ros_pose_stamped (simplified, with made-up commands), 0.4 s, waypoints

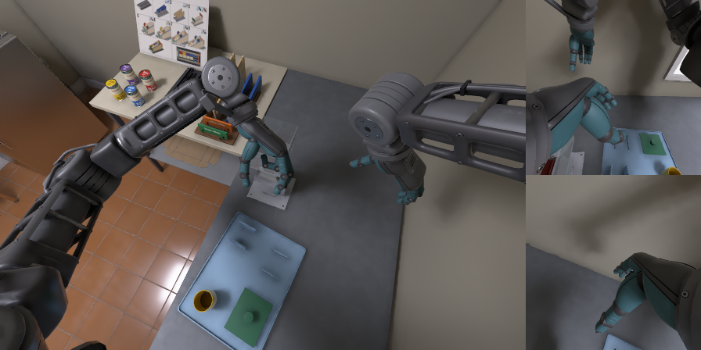R 511 -133 372, 15 12 -98, -11 -98 -13, 96, tips 15 -12 123, 21 106 124, 4 106 125, -13 107 122. L 399 98 370, -65 -12 -75, -17 98 -1, 53, tips 15 -13 124, 23 -81 126, 6 -81 126, -10 -40 66. Base. Head 22 63. Camera 218 24 803, 42 17 -89, 38 -93 0
right_pose: {position: {x: 0.5111, y: -0.1332, z: 0.3719}, orientation: {x: -0.994, y: 0.060, z: -0.072, w: 0.063}}
right_gripper: {position: 0.0960}
right_thumb: {thumb_x: 0.0149, thumb_y: -0.0120, thumb_z: 0.1231}
right_index: {index_x: 0.0211, index_y: 0.1056, index_z: 0.1242}
right_middle: {middle_x: 0.0039, middle_y: 0.1063, middle_z: 0.1253}
right_ring: {ring_x: -0.0125, ring_y: 0.1067, ring_z: 0.1216}
left_pose: {position: {x: 0.3992, y: 0.0979, z: 0.3696}, orientation: {x: 0.080, y: -0.933, z: 0.034, w: 0.349}}
left_gripper: {position: 0.0530}
left_thumb: {thumb_x: 0.0154, thumb_y: -0.0130, thumb_z: 0.1244}
left_index: {index_x: 0.0233, index_y: -0.0812, index_z: 0.1256}
left_middle: {middle_x: 0.0064, middle_y: -0.0809, middle_z: 0.1255}
left_ring: {ring_x: -0.0099, ring_y: -0.0397, ring_z: 0.0662}
base: {forward: 0.0000, left: 0.0000, turn_left: 0.000}
head: {pan: 0.386, tilt: 1.105}

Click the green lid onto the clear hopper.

right_pose: {position: {x: 0.5111, y: -0.1331, z: 0.3718}, orientation: {x: -0.994, y: 0.060, z: -0.072, w: 0.062}}
left_pose: {position: {x: 0.3211, y: 0.0824, z: 0.3139}, orientation: {x: 0.118, y: -0.919, z: 0.053, w: 0.373}}
left_gripper: {position: 0.0429}
left_thumb: {thumb_x: 0.0155, thumb_y: -0.0173, thumb_z: 0.1239}
left_index: {index_x: 0.0233, index_y: -0.0787, index_z: 0.1251}
left_middle: {middle_x: 0.0065, middle_y: -0.0776, middle_z: 0.1249}
left_ring: {ring_x: -0.0099, ring_y: -0.0407, ring_z: 0.0657}
base: {forward: -0.0002, left: 0.0000, turn_left: 0.000}
head: {pan: 0.384, tilt: 1.105}
